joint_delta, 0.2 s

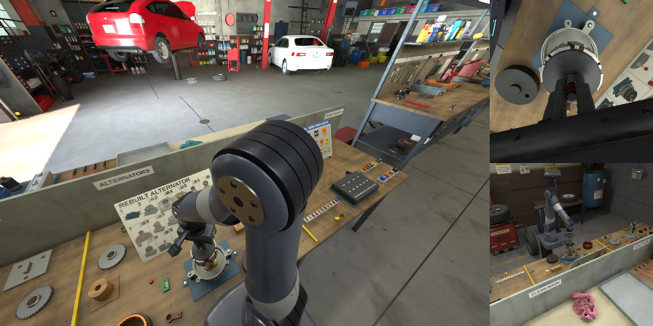R joints -22 14 119 0 47 62, 325 109 223, 0 0 -100, 64 77 0, 14. Torso joints 584. Base. Camera 15 111 821, 67 -39 -63, -50 -87 0

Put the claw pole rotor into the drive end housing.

R510498507498495491486 B500500500
